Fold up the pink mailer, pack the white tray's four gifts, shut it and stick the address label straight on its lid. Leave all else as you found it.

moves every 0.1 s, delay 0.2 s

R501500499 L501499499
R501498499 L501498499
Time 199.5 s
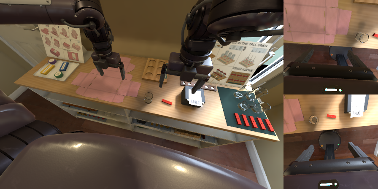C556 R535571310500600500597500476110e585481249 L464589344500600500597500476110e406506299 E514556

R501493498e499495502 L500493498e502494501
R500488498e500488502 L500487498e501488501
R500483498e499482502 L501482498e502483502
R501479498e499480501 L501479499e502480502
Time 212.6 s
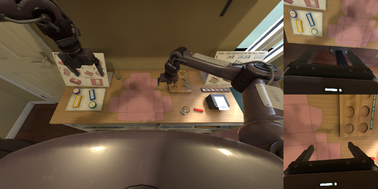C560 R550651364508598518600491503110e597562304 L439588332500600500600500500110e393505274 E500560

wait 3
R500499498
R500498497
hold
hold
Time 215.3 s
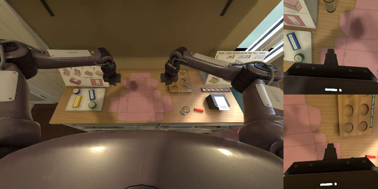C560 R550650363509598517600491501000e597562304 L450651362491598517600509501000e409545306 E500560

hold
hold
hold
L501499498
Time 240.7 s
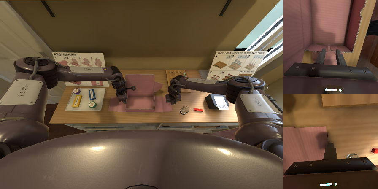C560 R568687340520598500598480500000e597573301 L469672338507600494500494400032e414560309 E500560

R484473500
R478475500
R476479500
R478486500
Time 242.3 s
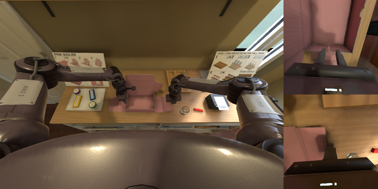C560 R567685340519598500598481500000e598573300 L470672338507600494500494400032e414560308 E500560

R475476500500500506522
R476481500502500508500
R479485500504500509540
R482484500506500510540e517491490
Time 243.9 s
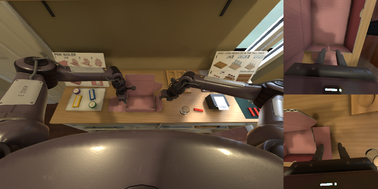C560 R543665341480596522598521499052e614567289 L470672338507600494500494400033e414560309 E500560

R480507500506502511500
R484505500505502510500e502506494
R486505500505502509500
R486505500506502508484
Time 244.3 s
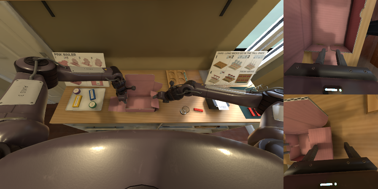C560 R535668341466589530593536499084e615570285 L470672338507600494500494400033e414560309 E500560

R482505501508503506500
R480504502510505503488
R480503502511505496500
R483503501509504489500
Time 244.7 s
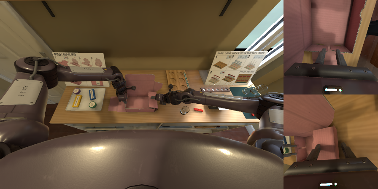C560 R527670342459580544588547499058e615575282 L470672338507600494500494400033e414560309 E500560

R489504501505502488500
R495505501503501489500
R498505501502501489500e486504513
R499506500502501489492
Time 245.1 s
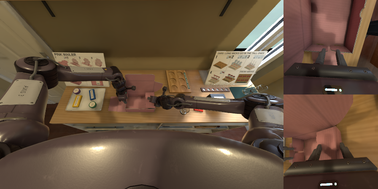C560 R522671342473580553595532499058e609580287 L470672338507600494500494400033e414560309 E500560

R499509500503501488500
R500512500504500486484
R502513500504500486500
R502514500504500487490
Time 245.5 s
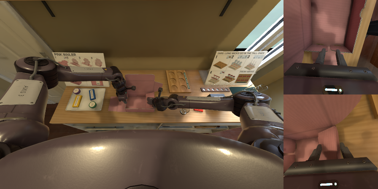C560 R523675343489581557599514499048e602583291 L470672338507600494500494400033e414560309 E500560

R504514501504500490490
R507513501503500493474
R507510501502500496500
R505509500501500499490
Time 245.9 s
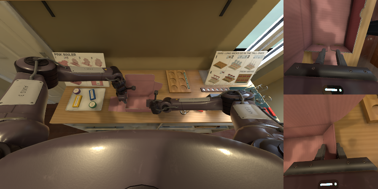C560 R525679343503578562600497499025e597586294 L470672338507600494500494400033e414560309 E500560

R503510500500501500490e495500504
R502511500500501499492e494502503
R501510500500500499492
R501509500499501499484
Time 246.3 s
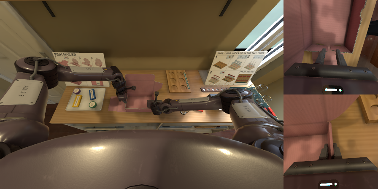C560 R527681344502578563600498499016e596585296 L470672339507600494500494400033e414560309 E500560

hold
R499507499500500498500
hold
hold
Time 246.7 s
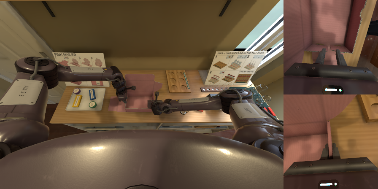C560 R527682344502578563600499499009e596585296 L469672339507600494500494400033e414560310 E500560

hold
hold
hold
hold
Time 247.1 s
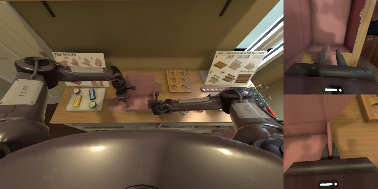C560 R527682344502578563600498500009e596585296 L470672339507600494500494400033e414560309 E500560

hold
hold
R498510499500501498505
R498513499
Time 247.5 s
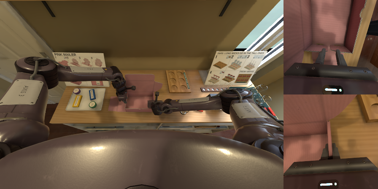C560 R527682344501578563600498500009e596585296 L470672339507600494500494400033e414560309 E500560

R499516499
R499519499
R499517500501500498505
R499516500
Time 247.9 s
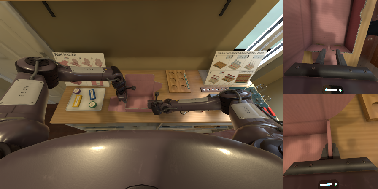C560 R527684344502579562600498499010e596586296 L470672339507600494500494400032e414560310 E500560

hold
R499515500503500498510
hold
R499515500
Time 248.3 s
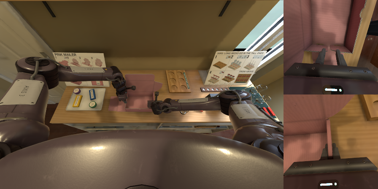C560 R527684344502579561600498500016e596586296 L470672340507600494500494400032e415560310 E500560

hold
R499515501
hold
hold
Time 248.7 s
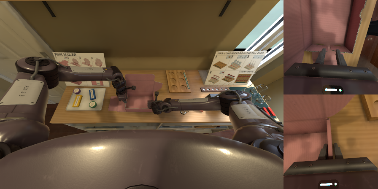C560 R527684344502580560600498500020e596587295 L470672340507600494500494400032e415560310 E500560

R499515501504501497500
R500515501504501495500
R500515501505501495500
R500515501505501495500
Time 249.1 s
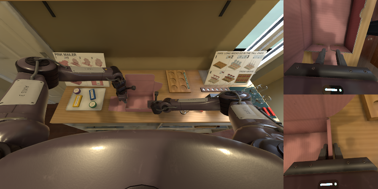C560 R527685344503580559600496500020e596587295 L470672340507600494500494400032e415560310 E500560

R500515501
hold
R499511501
R499507501
R499506501
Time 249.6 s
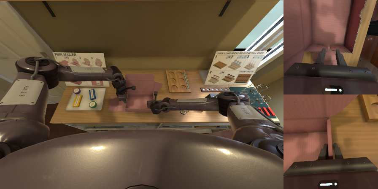C560 R528685344506580559600492501020e595588295 L470672340507600494500494400032e415560310 E500560

hold
hold
L495495499500498501500
L491485500500495501467
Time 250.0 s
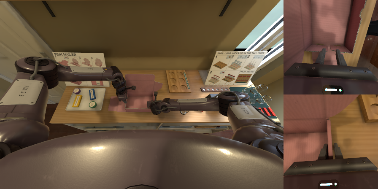C560 R528684343507579561600491500020e595588294 L470672339507600494500494400032e414560309 E500560

R499509501 L487485502501489501500e490490497
R499510501 L483492502502484502500
L480496502502482503500
L479498503501482503500
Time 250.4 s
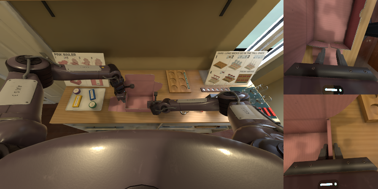C560 R528684343507579561600491500020e595588294 L466668339506600495512495401031e409557307 E500560

L480498503501482503500
L480498503502482503500
L480499502502483503500
L480500502501483503500
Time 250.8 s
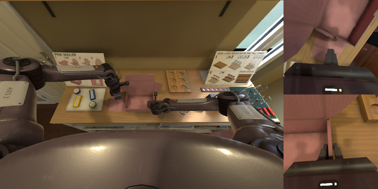C560 R528684343507579560600491500020e595588294 L457666340502600499539498408000e404557304 E500560

L480501503501482503500
L481503503502482503500
L482505501502482503500
L483506501502482503500e498503498
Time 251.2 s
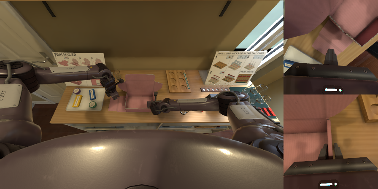C560 R528684343507579560600491501020e595588294 L448666341498600501563502422000e400558301 E500560

L483508501502482503500e499502499
L484509501502482503500
L484511500501482503500
L484512501501482503500
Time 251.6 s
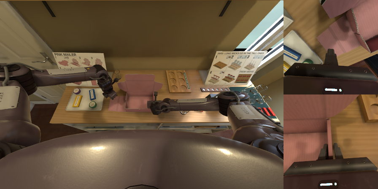C560 R528684343506579560600491501020e595588294 L442668342493600503579507440000e399559300 E500560

L485514500502483503500
L486514500502483503500
L486514500502482503500
L486514500502482503500
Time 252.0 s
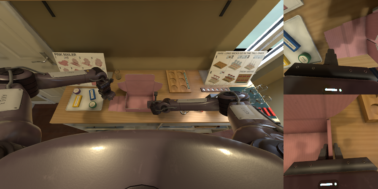C560 R528684343506579560600491501020e595588294 L435674342488599503592512464000e399562299 E500560

L486514500502482503500
L487514500501484503500
L492508500501490501500
L497502500
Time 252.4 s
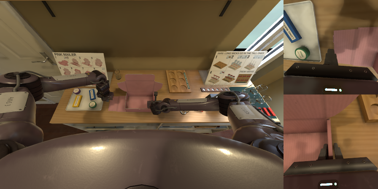C560 R528684343506579560600491501020e595588294 L429680341483598501598517491000e400567298 E500560

L499500500500500500500
hold
L500502500
L501508500
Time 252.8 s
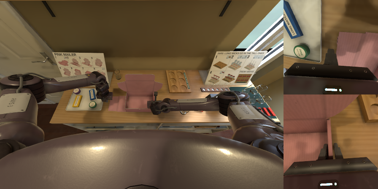C560 R528684343506579560600491501020e595588294 L427682342481598500598519500000e401568298 E500560

L501515500e508506504
L501517500e510508505
L502513501e508507503
L505508500
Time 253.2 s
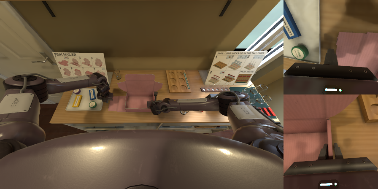C560 R528684343506579560600491501020e595588294 L427686341481598500598519499000e403571299 E500560

L508503500
L509502500
L507501500
L506501500500500499500
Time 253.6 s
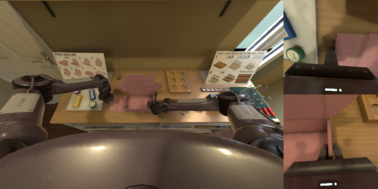C560 R528684344507579560600491501020e595588294 L429689342481598500598519500000e405572300 E500560

L505499500
L506492500
L507484500
L511477500
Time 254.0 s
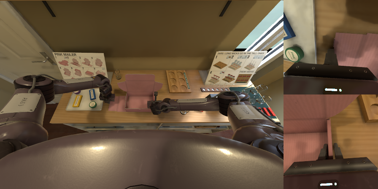C560 R528684343506579560600491501020e596588294 L429688342480598500598520500000e405571300 E500560

L517473500
L522475500
L523480500
L521488500e506494506
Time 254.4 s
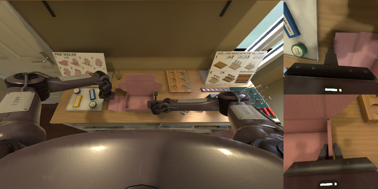C560 R529684343506579560600491501020e596588294 L432680342480598500598520500000e403568300 E500560

L514495500
L495503500
L477510500
L471519500
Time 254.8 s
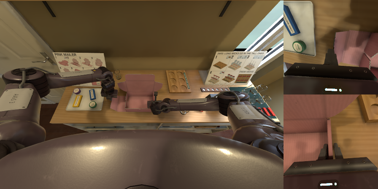C560 R528684344506579560600492501020e595588295 L438673342480598500598520500000e404566302 E500560

L477526500
L488529500
L498526500
L506514500
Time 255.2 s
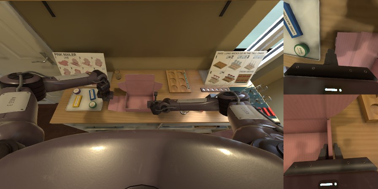C560 R528684343506579560600491501020e596588294 L428683342481598500598519500000e402570299 E500560

L510501500
L512487501500500499500e501492504
L515476500500500497500
L521474500500500495500
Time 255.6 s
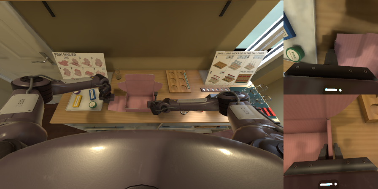C560 R528684343507579560600491501020e595588294 L430687342481598500598519500000e404571300 E500560

L524477500500500494522
L523482500502500492500
L519486501504500491540
L516485501506500490540
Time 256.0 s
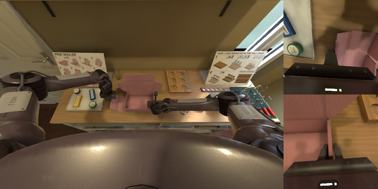C560 R528684343506579560600491501020e595588294 L437677342487599500599513500000e402567300 E500560

L514483501508500489540
L508488500505500493500
L503496500
hold
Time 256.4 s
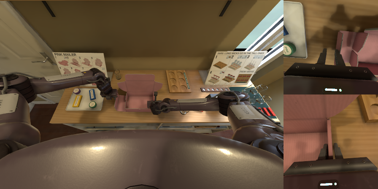C560 R528684343506579560600491501020e595588294 L444670342502600509600498500033e394564294 E500560

hold
hold
L509494500504500495523
L518488499508499490540
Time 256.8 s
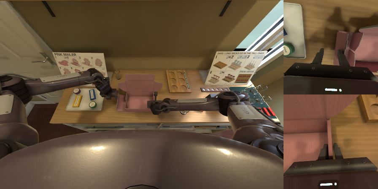C560 R528684343506579560600491501020e595588294 L445669342504599510600496500043e393564293 E500560

L522490499508498487540e486497485
L523496500507499486540
L524503501506499486529
L523507501506498486511
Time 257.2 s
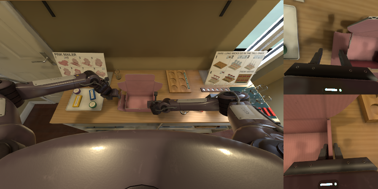C560 R528684344507579560600491501020e596588294 L453665342518596521598482501066e388563287 E500560

L518507501506498488500
L514506501505498490500
L513506500505498491500
L514506500506498492481
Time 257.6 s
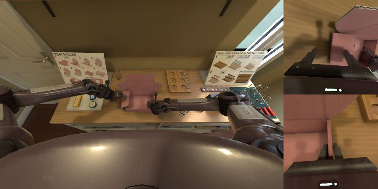C560 R528684344506579560600491501020e595588294 L461667342533590529594465501087e386566283 E500560

L517505501508497494500
L520504502510495498488
L520504502510495504500
L516504502509496510497e514511513
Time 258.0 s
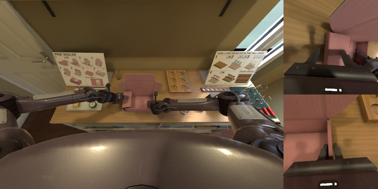C560 R528684344507579560600491501020e595588295 L469669343542580542588453500062e386572280 E500560

L510504502506498512500
L504505501503499511500
L501506501502499510500
L500507500502499511495
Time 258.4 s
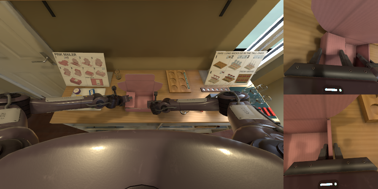C560 R528684344506579560600491500020e595588295 L474671344529580553594466500056e391576285 E500560

L500509501503499513500
L499513501504500514491
L497514501504500514500e518509512
R499510500 L498515501504500512480e519508512
